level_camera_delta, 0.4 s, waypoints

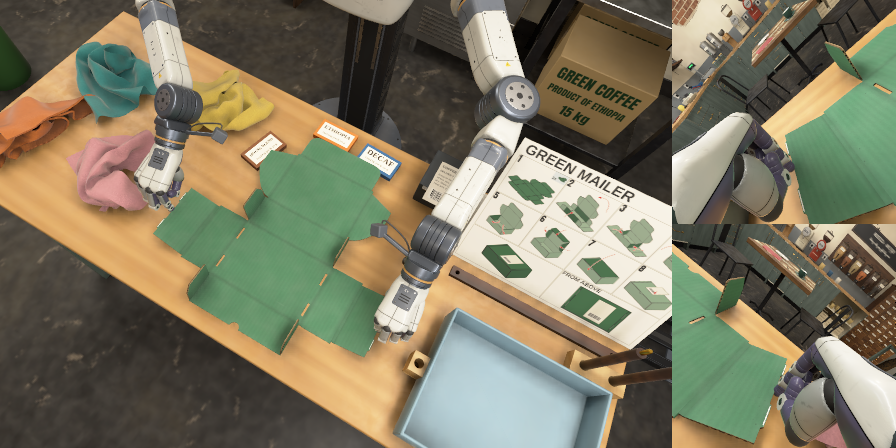R -303 849 434, -6 96 -26, -36 -26 -90, 0, tips 21 44 80, 17 48 124, 6 44 74, -10 40 66, -22 38 60. L 153 851 177, -5 98 -22, 50 21 84, 0, tips 21 -44 80, 17 -48 125, 6 -43 74, -10 -41 66, -22 -39 60. Base. Camera 884, 6 90 43, 100 -7 0

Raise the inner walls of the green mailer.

R510486493500498498500t500500500i500500501m500500500r500499501l500500500 L490486507507492508500t500500499i500501500m500500500r500500500l500500500 B500500500
